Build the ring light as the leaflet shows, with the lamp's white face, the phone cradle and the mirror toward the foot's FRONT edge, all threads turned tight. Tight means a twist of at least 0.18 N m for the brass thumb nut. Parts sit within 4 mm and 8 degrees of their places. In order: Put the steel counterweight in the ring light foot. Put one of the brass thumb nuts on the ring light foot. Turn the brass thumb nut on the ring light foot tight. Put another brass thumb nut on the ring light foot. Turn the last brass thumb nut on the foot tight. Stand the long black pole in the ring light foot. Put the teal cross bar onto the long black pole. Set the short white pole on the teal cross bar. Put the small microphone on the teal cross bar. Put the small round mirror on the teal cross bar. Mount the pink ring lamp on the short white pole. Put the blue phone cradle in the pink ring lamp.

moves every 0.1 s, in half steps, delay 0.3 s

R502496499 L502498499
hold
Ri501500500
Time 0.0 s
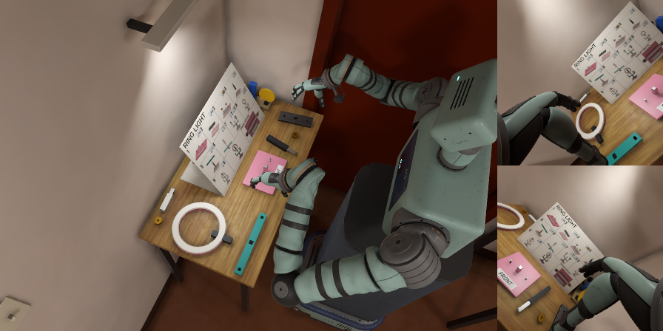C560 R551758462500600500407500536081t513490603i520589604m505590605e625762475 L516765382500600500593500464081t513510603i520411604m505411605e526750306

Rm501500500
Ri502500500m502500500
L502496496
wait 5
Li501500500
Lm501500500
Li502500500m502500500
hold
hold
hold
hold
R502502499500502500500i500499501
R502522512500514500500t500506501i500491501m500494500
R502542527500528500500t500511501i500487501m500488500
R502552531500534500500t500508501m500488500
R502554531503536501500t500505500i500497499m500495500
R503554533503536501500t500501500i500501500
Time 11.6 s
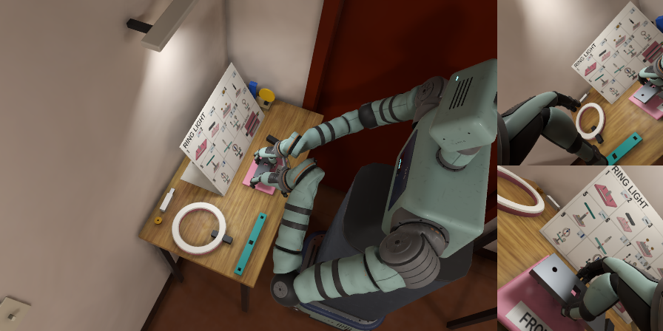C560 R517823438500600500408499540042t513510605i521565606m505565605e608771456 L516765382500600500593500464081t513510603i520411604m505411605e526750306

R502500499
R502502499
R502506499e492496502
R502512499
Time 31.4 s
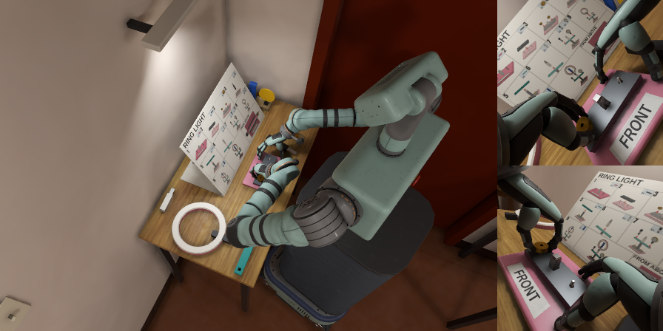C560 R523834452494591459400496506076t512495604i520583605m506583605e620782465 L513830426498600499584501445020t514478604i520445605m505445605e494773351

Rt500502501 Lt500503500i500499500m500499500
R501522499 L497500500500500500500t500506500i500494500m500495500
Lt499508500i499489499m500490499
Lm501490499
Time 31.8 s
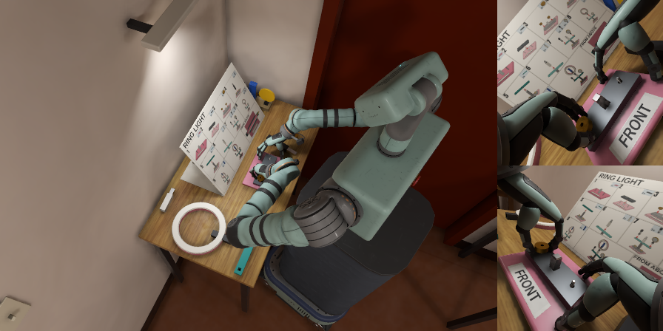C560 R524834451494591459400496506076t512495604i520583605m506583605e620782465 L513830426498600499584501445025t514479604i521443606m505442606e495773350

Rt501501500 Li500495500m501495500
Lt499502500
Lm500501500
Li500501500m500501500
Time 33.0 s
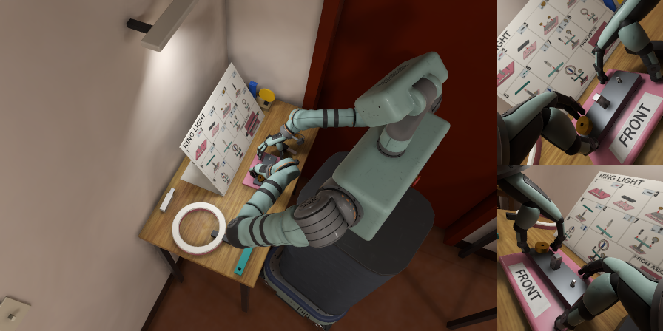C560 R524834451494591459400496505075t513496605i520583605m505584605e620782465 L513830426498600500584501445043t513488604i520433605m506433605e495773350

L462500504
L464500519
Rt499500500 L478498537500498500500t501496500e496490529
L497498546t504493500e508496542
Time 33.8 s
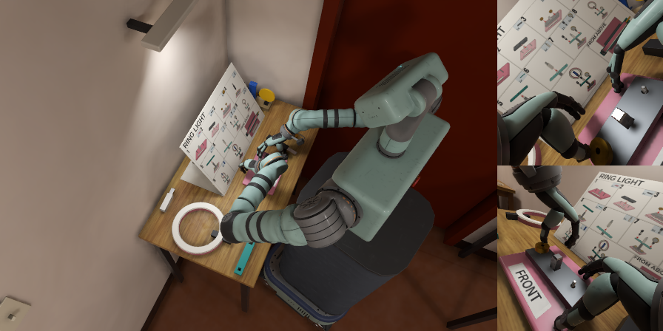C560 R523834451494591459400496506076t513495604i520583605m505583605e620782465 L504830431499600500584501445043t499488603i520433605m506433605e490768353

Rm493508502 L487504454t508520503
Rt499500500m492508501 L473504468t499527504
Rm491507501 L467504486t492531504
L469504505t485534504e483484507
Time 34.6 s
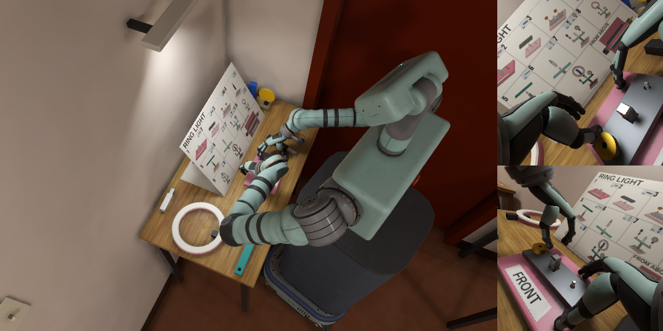C560 R524834451494591458400495505076t513495605i520583605m506583605e620782465 L503829429500600501585501447037t526483603i520433605m506433605e490769350

Rm491508500 L545506473
L507502450t491508497e489502461
L476500457t502488501
L463502478t505482502
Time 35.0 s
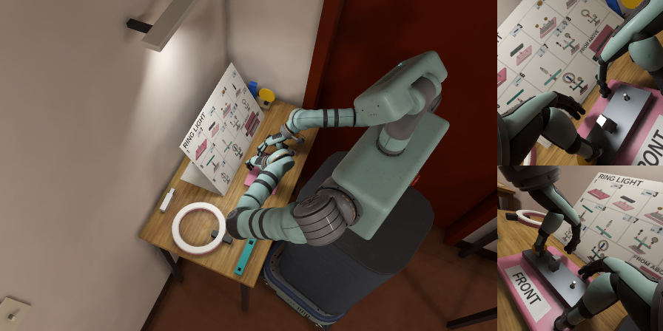C560 R524834451493591458400495505076t513495605i520583605m506583606e620782465 L511830433500600500584500446057t511502604i520433605m506433605e494771356

L463502502t506484502
L467500522
L480500538t502496500
Rt500501499 L498498544t502497500
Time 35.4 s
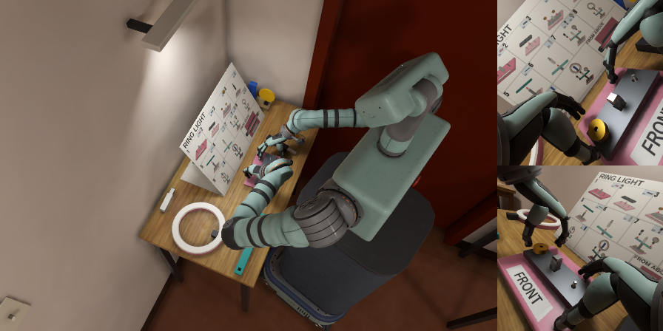C560 R524834451494591459400496505077t513494605i520583605m505584605e620782465 L507830425499600500584501446049t510495604i520433605m506433605e491770349

Rm493506501 L532498534t504498500e520508534
L557500514t506500501e528518522
L541502481
L510502453t502511501
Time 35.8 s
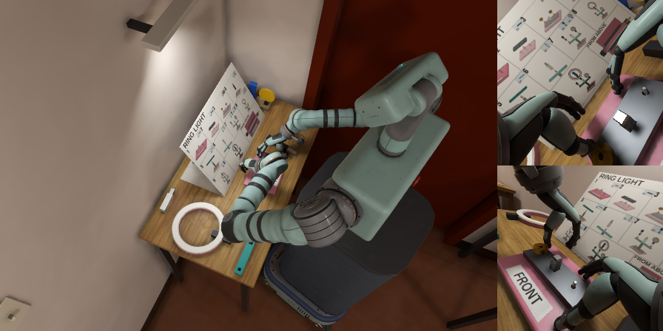C560 R524834451494591459400496505077t513494604i520583605m505584605e620782465 L504830431499600500584501446042t508487604i520433605m506433605e491769354

Rt499500501m492507502 L479502454t497510501
Rt498500501 L461502471t494508500
Rt498499501 L457502497t493501500
Rt499500500m493505501 L461502519t493495500e484482512
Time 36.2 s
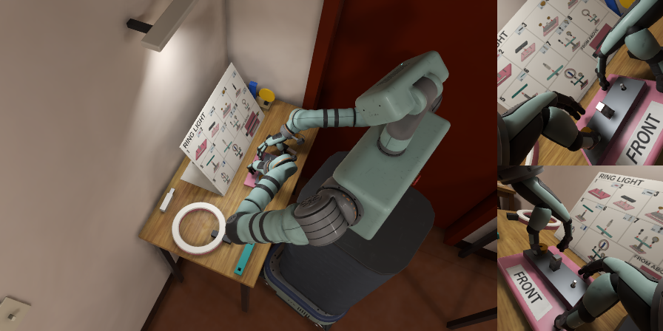C560 R524834451494591458400496505075t514496604i520583605m506585605e620782465 L511830428500600500584500446043t522488605i520433605m506433605e494771353

Rm493505501 L475500537t495493500
L497500546t499490500
L532500536t503490500
L559500515t509493500
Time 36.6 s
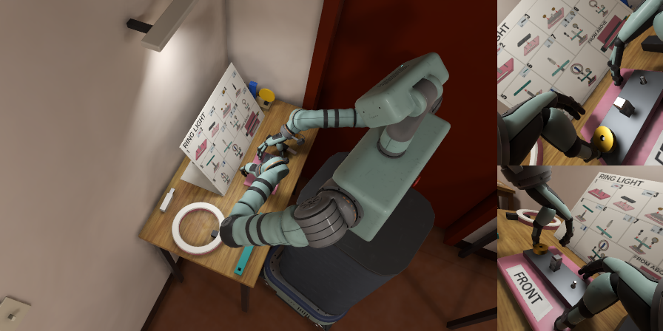C560 R524834451493591459400495506076t512495605i520583605m505584605e620782465 L504830428499600500584501446051t510497604i520433605m506433605e490769350

L544500480t510502501e516516491
L513502452t508512502
L501504453t500517502
Rt499499500 L504506466t494520503
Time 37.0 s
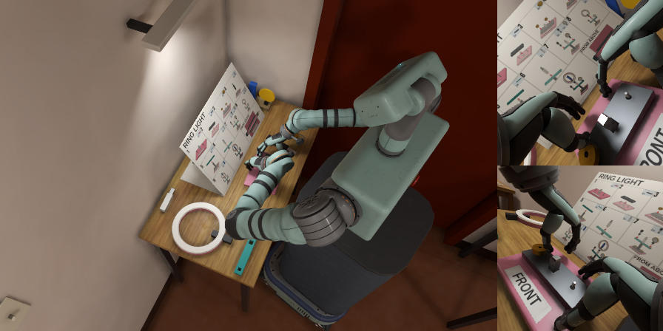C560 R523834451493591459400495506076t513495604i520583605m506583605e620782465 L511830433500600500584500446028t511474602i520433605m506433605e494771356

L500504479t488517502
Lt490508500
Lt495499500
Lt498495500
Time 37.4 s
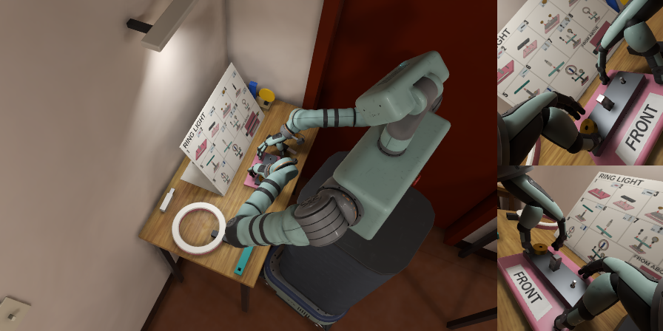C560 R524834451494591458400496505076t513495605i520583605m506584605e620781465 L512830425499600500584501446043t519489604i520433605m506433605e493772350

hold
hold
L495500503t500498500
Rt500501500 L492502503
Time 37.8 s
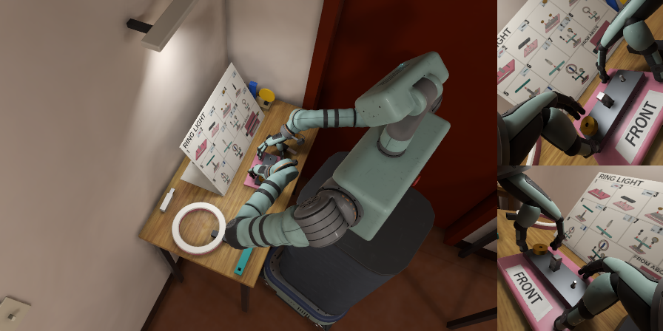C560 R524834451493591459400495506077t513495605i520583605m505584605e620782465 L512830425499600500584501446045t513491605i520433605m506433605e494772350

Rm493505501
hold
hold
L499498507500496500500
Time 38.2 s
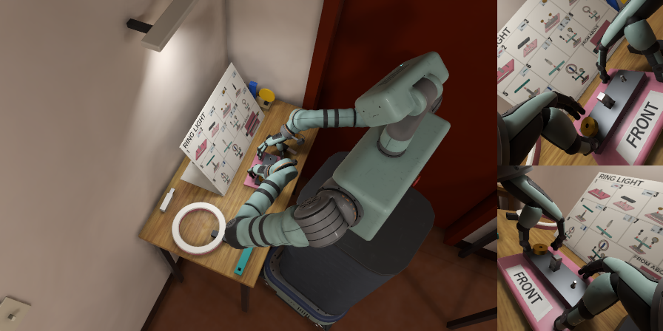C560 R524834451494591459400495506077t513495604i520583605m505584605e620782465 L512830425499600500584501446043t513488605i520433605m506433605e493772350

Rm493504501 L498498511500492500500
L485500502
Rt499501500 L466500494500496500500
L459500501e477484499
L463500518t500496500
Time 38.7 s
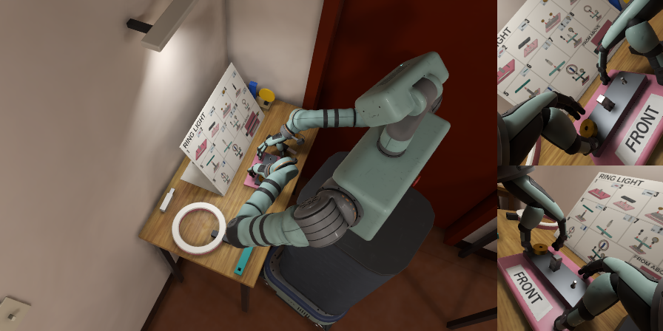C560 R524834451494591459400495505077t513495604i520583605m505584605e620781465 L512830426499600500586501448043t513488605i520433605m506433605e495773351

L474500536t501493500
Rm493503501 L494498548t504492500
Rm493503502 L529498539t507493500
L559498521t513496501
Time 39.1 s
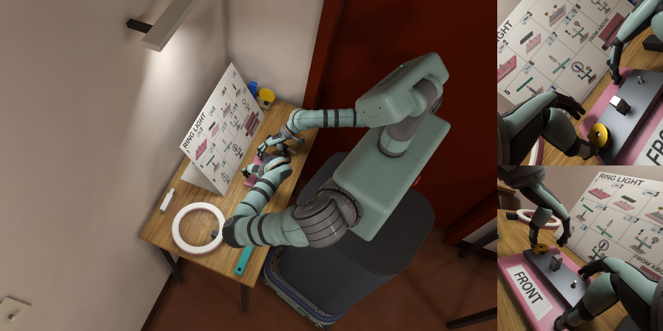C560 R524834451494591459400496506077t513495604i520583605m505585605e620782465 L506830426499600500586501450048t509494604i520433605m506433605e491770351

L544500483t511504501e518516492
Rm493505502 L510502453t505508501e492504464
L480500456t499506500
L464502474499500499500t494505500
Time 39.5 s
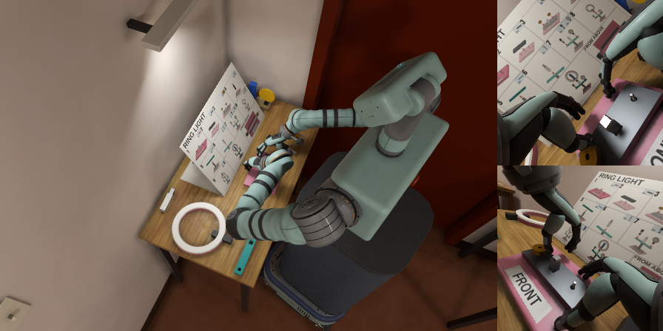C560 R523834451494591459400496506076t513495604i520583605m505583605e620782465 L510830433499600500586501450033t512479603i520433605m506433605e496772357

L459502498t493501500
L461500519t492496500
L472500537t495492500
Rt499499500m494502501 L493500547t500488500
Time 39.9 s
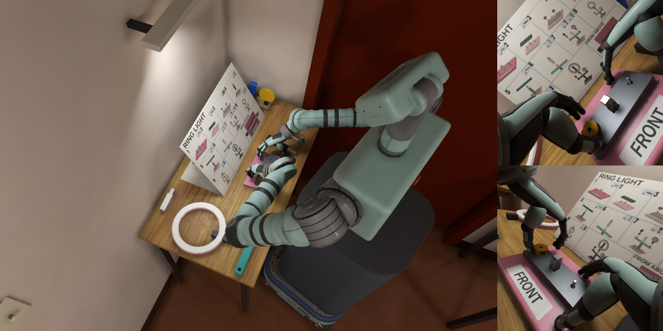C560 R524834451494591459400496506076t513496604i520583605m505585605e620782465 L509830425499600500587501450047t519493604i520433605m506433605e493772350

L529500539t507488501e522506538
L556500521t512492501
L546500487t512502502
L516502455t510512503
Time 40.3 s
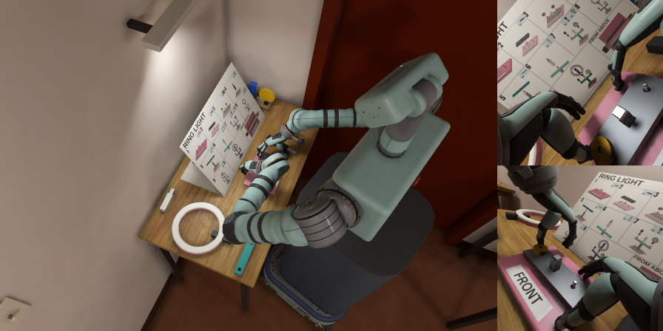C560 R524834451494591459400496506076t512496604i520583605m505584605e620782465 L504830429499600500586501450048t502494603i520433605m506433605e492770354

Rm493505502 L483504453t504517503
L460504467t496518502e471484472
Rt498500500 L450506493t491518502
Rm492502502 L453506517t484512502
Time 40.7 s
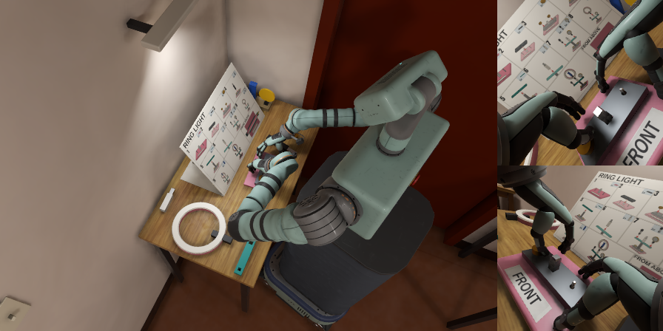C560 R523834452494591458400496505076t514495605i520583605m506584605e620782465 L512830430499600500586501450029t521474602i520433605m506433605e495773353

Rm492501502 L475504537t481501502
L500502545t479491502
L527502527t482486501e520508531
Rt499500500m493501502 L544502502t486486500
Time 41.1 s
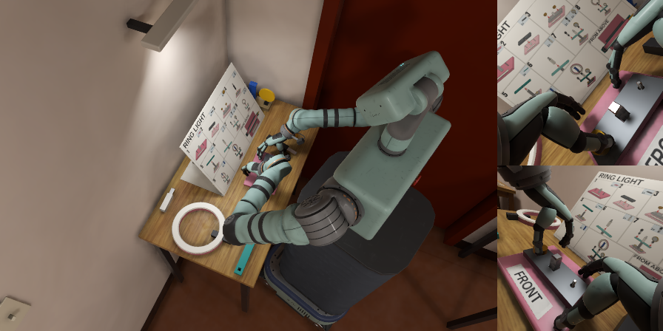C560 R524834451494591458400496505076t513495605i520583605m506585605e620782465 L506830428500600500587500450054t534499603i520433605m506433605e491770352

L531500471t487489498
L506500452t498495500
L476500457t501498500
L456500477t503498500e469480475
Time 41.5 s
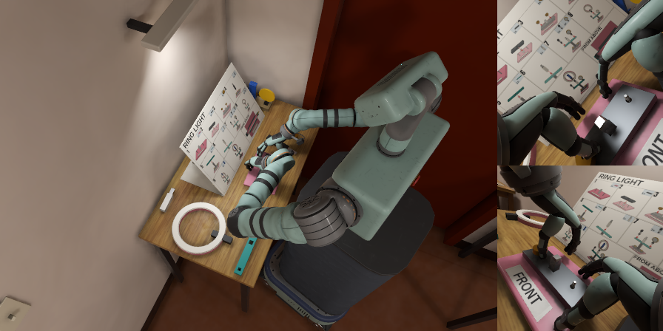C560 R523834451494591458400495506076t512495605i520583605m505584605e620782465 L509830434499600500587500450048t514494604i520433605m506433605e496772358

Rm493501501 L452500506t503497500
L461500529t503497500
L486500546t504496500
L513500552
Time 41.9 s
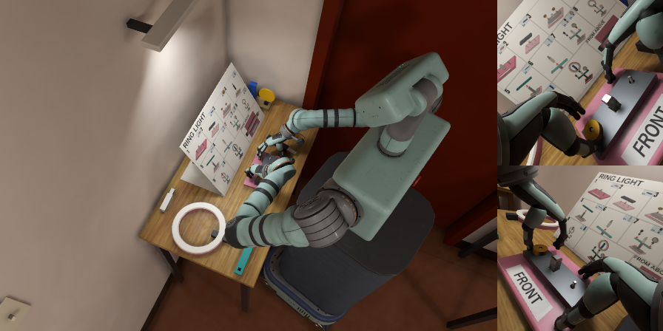C560 R524834451494591459400495506076t512495605i520583605m505584605e620782465 L508830425499600500587501450044t510490604i520433605m506433605e492771350

Rt500501500 L540498533t507499501e526510534
L554500502t506503501e525516511
L535500472t501503501
Rm493502502 L506498452t499502500
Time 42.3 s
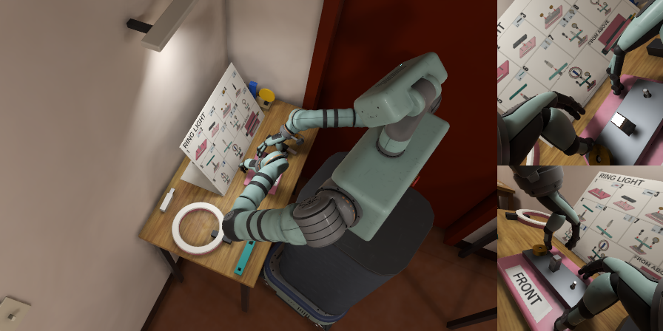C560 R523834451494591459400496506077t512494604i520583605m505583605e620782465 L505831433499600500586500450038t510484604i520433605m506433605e493770356

L476500457
L457500476t497500500
Rt500501499 L452500506
L459500531t498495500e483480522
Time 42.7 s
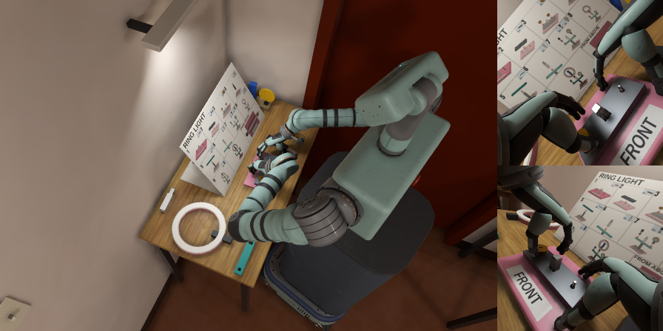C560 R524834451494591458400496505076t512495604i520583605m505584605e620782465 L513831430499600500586501450042t515487605i520433605m506433605e495772353

Rm494501502 L483498546t501493500e498488541
L510498552t504494500
Rt500500501 L538498536t510494500
L554496511t514496501
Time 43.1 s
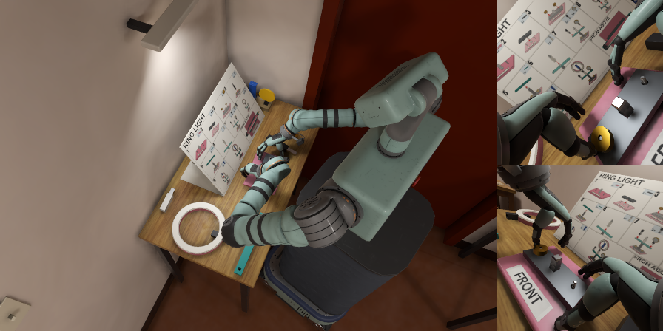C560 R524834451494591459400496505076t512495604i520583605m505584605e620782465 L504831428499600500586501450046t509492605i520433605m506433605e491769352

L543498479t519502502
Rm494504502 L521504455t514513503e498510463
L512504457t509520503
Rt499499500m493504502 L512504468501498499500t501529505
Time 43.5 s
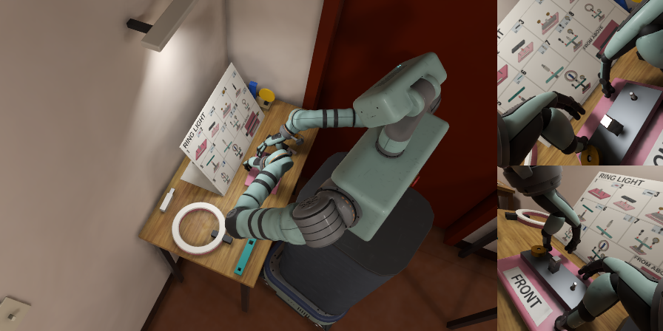C560 R523834451494591459400496506075t513495604i520583605m505582605e620782465 L509830433499600500586501449028t505474601i520433605m506433605e495771357

Rt498499500m492505502 L514504478511492494500t498537506
L515502484522486490500t494544506
Rm491506502 L515500484528482490500t491549505
Rm490507502 L515500486531482490500t488553502
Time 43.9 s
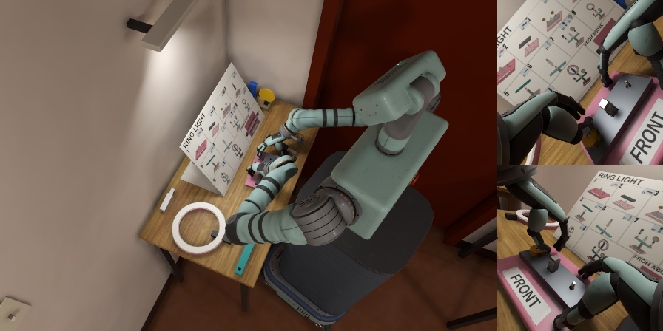C560 R523834452494591458400496505075t514495605i520583605m507582605e620782465 L511830427499600501587502451016t526462597i520433605m506433605e494772352

L515502486531482490500t485553498e508510467
Rm489506501 L516504488528482490500t481549496e512512468
Rm488505501 L505502494529482491500t484514497e526520462
Rt500504500i500498500m496500500 L499502499529482491500t496483503e543528452
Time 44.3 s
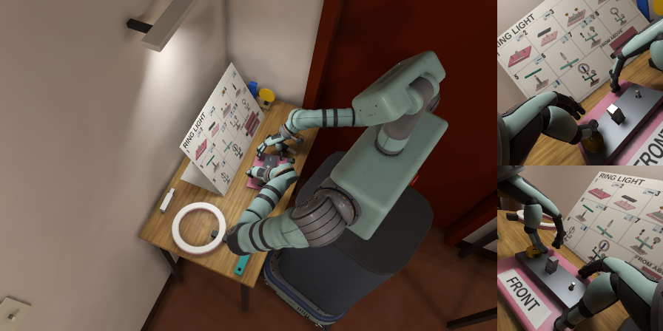C560 R523834451494591458400496505076t512494605i520583605m508583606e620782465 L511830426503598521593505464027t529472602i520433605m506433605e496775344

Rt500511502i500494501m498494500 L496502499529480491500t500474504e552530450
Rt500519502i500491501m499490500 L497502500529480491500t502478503e557528454
Rt500519502i500493501 L500500500531480493500t502487500e561528458
Rt498513501i500498500m497493501 L501500499528480493500e559524464
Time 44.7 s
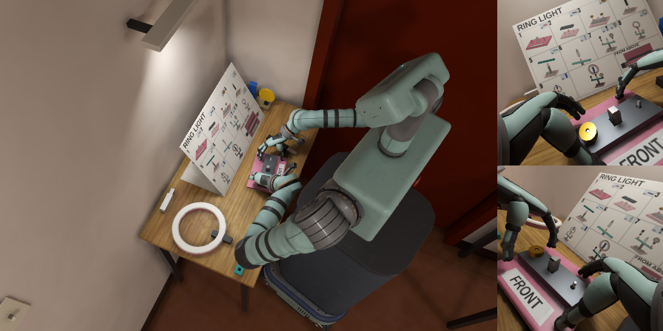C560 R524834451494591458400496505077t513495605i520583605m506586606e620782465 L514830425505590543598504479066t510511602i520433605m506433605e502779336

Rt497506500i500503500m497495501 L500500497517488496500t501497500
Rt497502500i500505500m496496502 Lt501497500
Rt496499500i500505500
Rt496498500m496497502 Lt500497500
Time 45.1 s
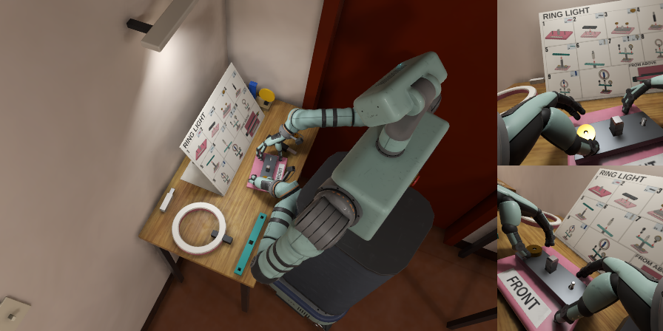C560 R523835451496591458400498505067t516500606i520575606m509584604e619781465 L514830425503580560600501493045t512491605i520433605m506433605e514785327

Rt496497499i500502499m496498501
Rt496497499i500502499 L503500500501496499500t500496500e524508497
Rt496496499m496499501 L510500498501490499500e542514495
L513500498500488500500e544514499
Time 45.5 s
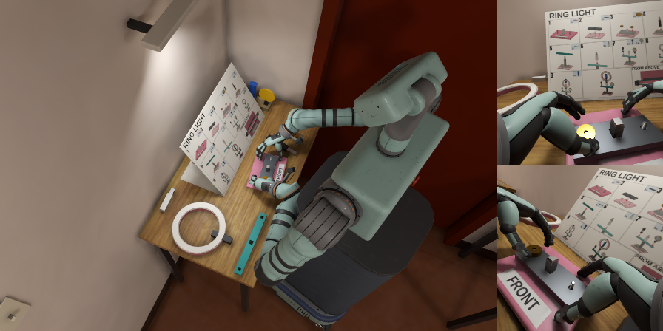C560 R523835451496591458400498505069t516501606i520581606m509584604e619781465 L514830425502577564600501496044t513490604i520433605m506433605e516785326

L511500497499488501500t500499500e540510500
Lt500501500e527506500
hold
Rm496499502 L499500501t500502500
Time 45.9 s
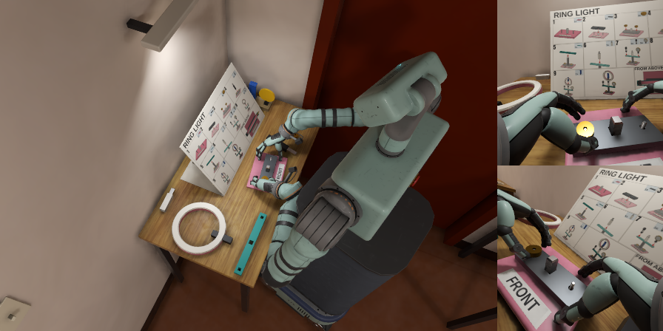C560 R523835451496591458400498505071t516499605i520582605m509584604e619781465 L516830424499576565600500502041t513486605i520433605m506433605e522788325

Rt497498499
hold
hold
L500498500
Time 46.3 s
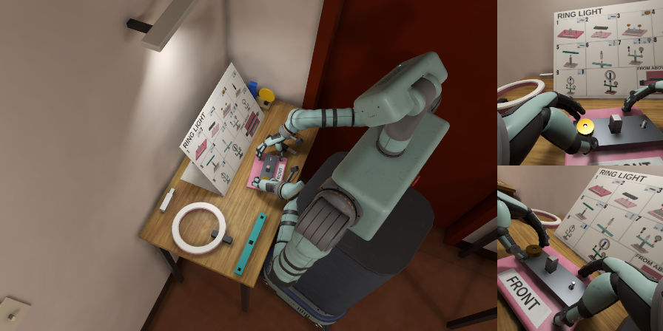C560 R523835451496591458400498505073t516497605i520583605m509584604e619781465 L516830424496577564600501505042t513487605i520433605m506433605e526788325

L501498501
hold
L499500501
hold
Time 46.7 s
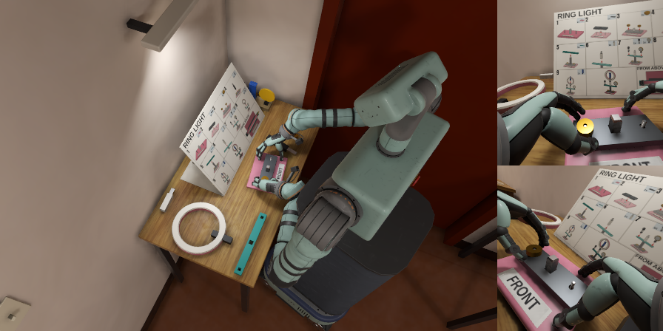C560 R523835451495591458400498505075t516496604i520583605m509584604e619781465 L517830424496577564600501505042t513488605i520433605m506433605e526788325

hold
Lt500495500i500505500m500505500
hold
Lt500495500i500505500
Lt500496500i500505500m500505500
Lt500496500i500505500m500505500
Lt500496500i500505500m500505500
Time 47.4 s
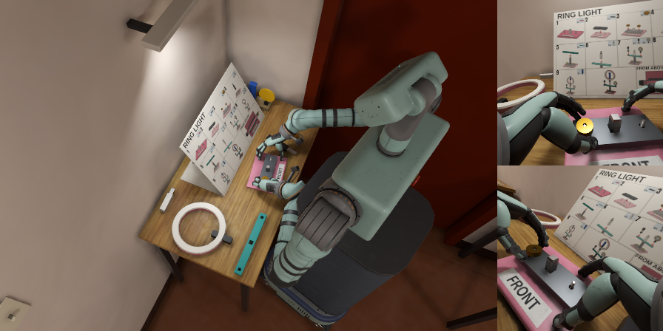C560 R523835451495591458400497505076t516495604i520583605m509584604e619782465 L517830424496577564600501505037t513485605i520436605m506436605e526789326

Lt500496500i500505500m500505500
Lt500496500i500505500m500503500
Lt500495500i499500500m499500500
Lt500490497i499505498m499505498
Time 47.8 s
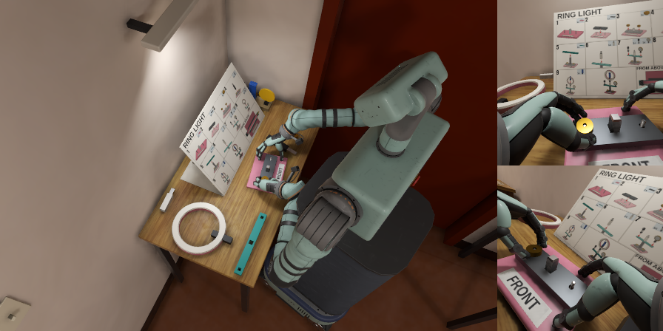C560 R523835451495591458400497505076t516495604i520583605m509584604e619782465 L517830424496577564600501505027t513481605i520442605m506441605e526789326

Lt501480494i498510497m499510496
Lt503473489i498515495m499515494
hold
Li498514496
Lt502474490
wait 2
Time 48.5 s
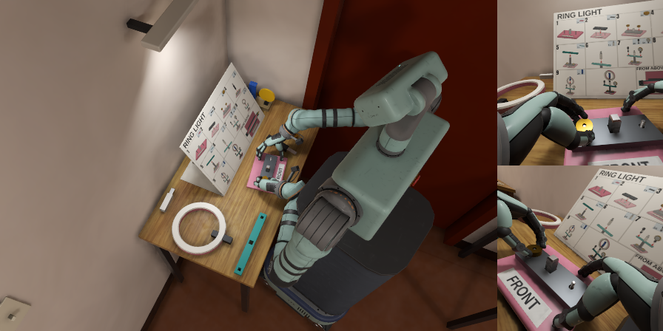C560 R523835451495591458400497505076t516495604i520583605m509584604e619782465 L517830424496577564600501505020t514477604i520445605m505443605e526789326

L494500500500538497500e445480475
L492500503500578497500
L492500503500592500500
L492500506499594499500e341406514
L493502507499594499500t499474489m501513496e352394543
L492502506499588499500
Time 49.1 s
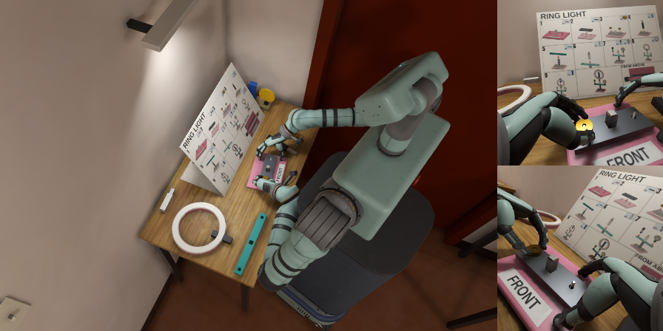C560 R523835451495591458400497505075t516496604i520583605m509585604e619781465 L517830424508577564599501486020t514477604i520446605m504444604e514784322

L492500501497556497500t496475489
L491498495t494477490i499509497
hold
Lt497480491i498511496m499515494
